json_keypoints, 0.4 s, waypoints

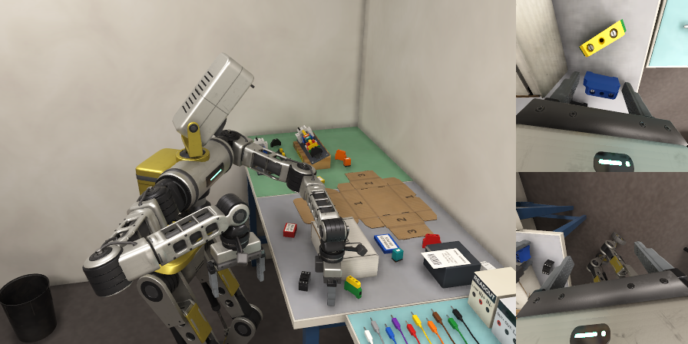R 311 -301 175, 0 0 -100, -67 -74 0, 110. L 494 -80 21, 0 0 -100, 28 -96 0, 78. Base. Camera 692 -1081 896, -34 83 -44, 93 36 -4
{"right": {"points": [310.4, -301.3, 295.1, 354.4, -253.1, 175.2, 266.7, -349.2, 175.0]}, "left": {"points": [493.9, -80.6, 140.5, 507.3, -127.2, 20.4, 480.3, -33.4, 20.6]}, "base": [0.0, 0.0, 0.000]}

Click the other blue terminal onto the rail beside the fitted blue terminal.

{"right": {"points": [310.3, -301.3, 295.1, 354.3, -253.2, 175.2, 266.7, -349.2, 174.9]}, "left": {"points": [493.6, -80.5, 141.3, 503.0, -110.9, 21.2, 484.4, -49.6, 21.3]}, "base": [0.0, 0.0, 0.001]}
